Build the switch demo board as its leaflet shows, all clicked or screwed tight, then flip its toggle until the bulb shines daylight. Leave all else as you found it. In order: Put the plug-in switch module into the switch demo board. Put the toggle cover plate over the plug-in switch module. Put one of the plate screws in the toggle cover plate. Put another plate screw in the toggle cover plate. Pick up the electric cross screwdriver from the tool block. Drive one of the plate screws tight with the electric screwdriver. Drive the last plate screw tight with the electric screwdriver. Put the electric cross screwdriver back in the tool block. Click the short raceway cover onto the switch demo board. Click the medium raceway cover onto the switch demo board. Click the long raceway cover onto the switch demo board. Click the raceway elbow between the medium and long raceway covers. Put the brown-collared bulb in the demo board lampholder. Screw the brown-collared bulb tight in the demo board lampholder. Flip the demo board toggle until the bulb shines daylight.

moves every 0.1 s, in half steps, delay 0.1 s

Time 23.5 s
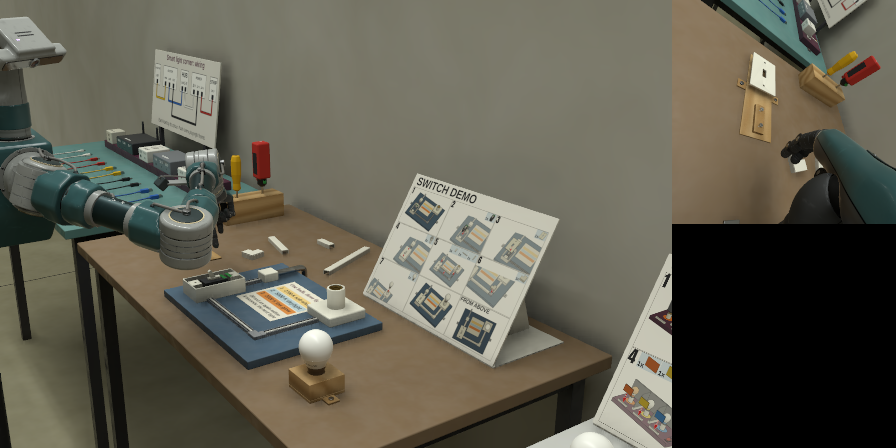C518 R429650706513599500497500600088t515495625i524598625m506599625r490540566l479539560e436617605

R465514614502546504500
R461514614502548504500
R452516609504552504500
R444516605504554504500
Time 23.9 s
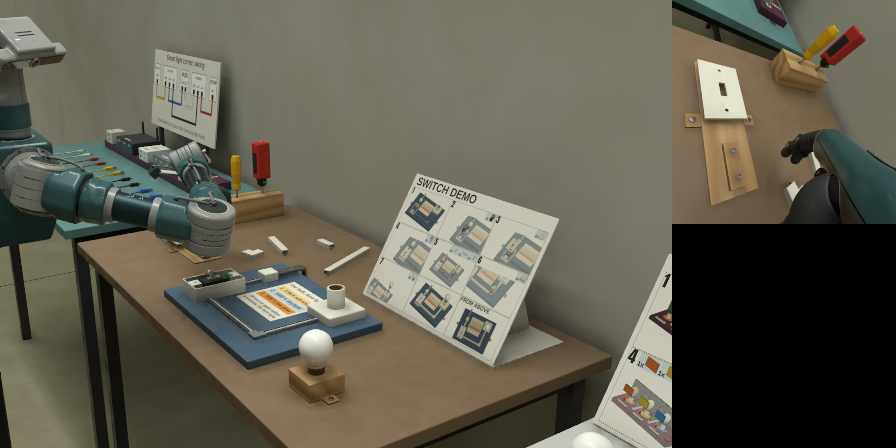C518 R423652728509600497527500596089t515495625i524598625m506599625r490540566l479539560e438620628

R436518600504556506500
R430518594504556506500
R427518586504554504500e441516627
R428516574504552502500e435508614
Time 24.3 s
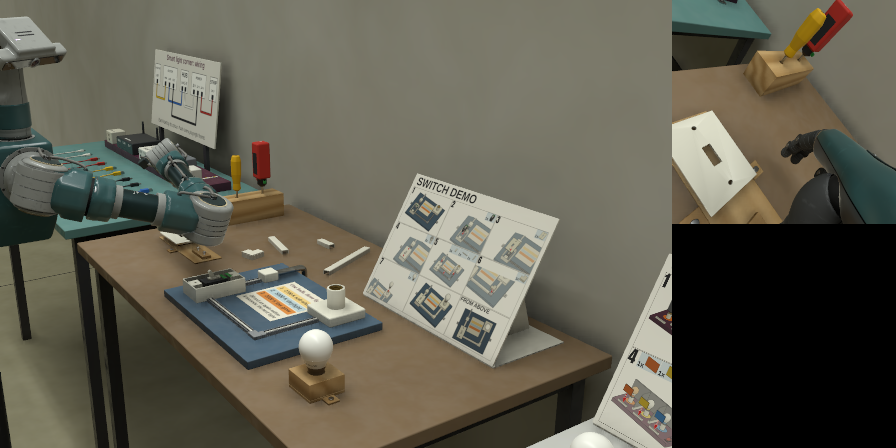C518 R409656750502600497563501577089t515495625i524598625m506599625r490540566l479539560e431625659

R443512555504540502500e449494583
R462508534504524500500e471482550
R483504515502512500500e489486523
hold
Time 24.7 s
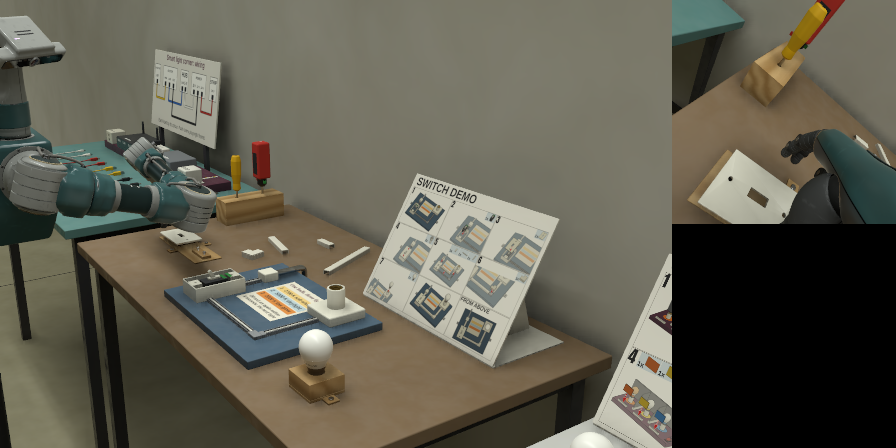C518 R397659763500600500583500555089t515495625i524598625m506599625r490540566l479539560e420624678

hold
hold
hold
hold
hold
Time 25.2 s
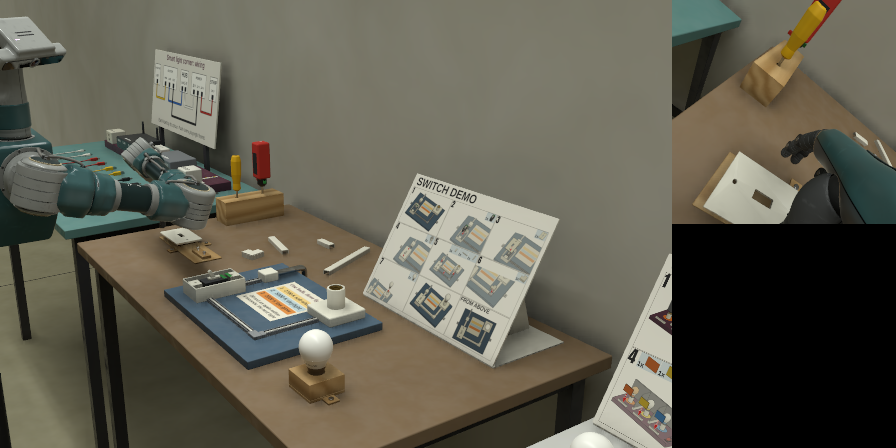C518 R397659763500600500584500554089t515495625i524598625m506599625r490540566l479539560e420623679

R500500500
hold
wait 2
R496506498e502496498
R494514498e504492498
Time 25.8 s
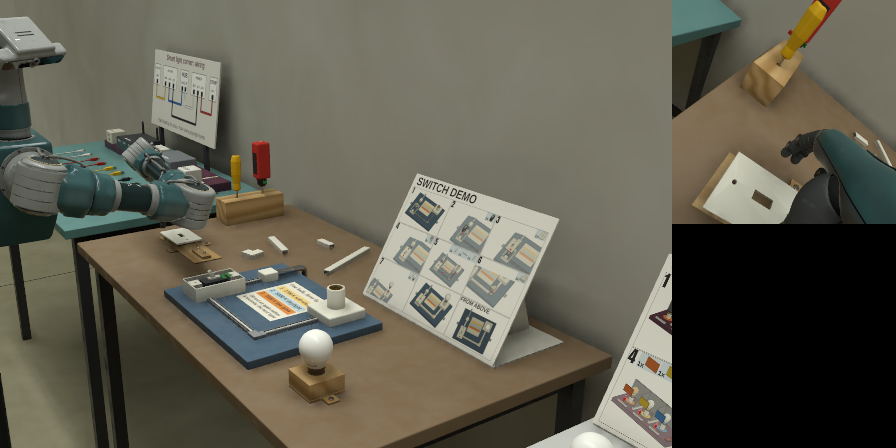C518 R397659763500600500584500554089t515495625i524598625m506599625r490540566l479539560e420624679

R494524498e506488498
R496530498500498500500e506486498
R496530500e506488496
R496528500t500502500i500497500m500497500e502494500
